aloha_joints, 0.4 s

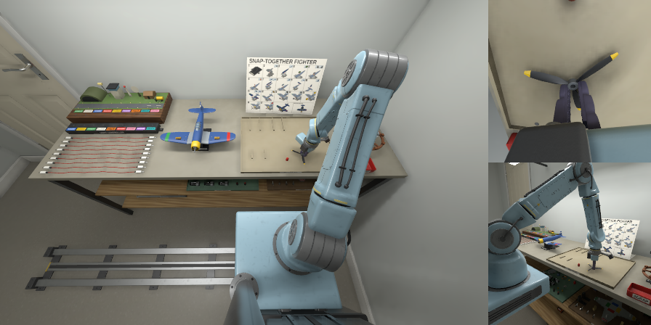R joints 19 47 3 115 -11 20 -137, 497 -136 21, 0 0 -100, 86 50 0, 12. Torso joints 549. Base. Camera 9 184 722, 53 0 -85, -1 -100 0
[0.338, 0.819, 0.046, 2.015, -0.197, 0.356, -2.393, 0.17, 0.549, 0.000, 0.000, 0.000]

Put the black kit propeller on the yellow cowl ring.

[0.346, 0.764, 0.057, 2.020, -0.214, 0.414, -2.406, 0.00, 0.549, 0.000, 0.000, 0.000]
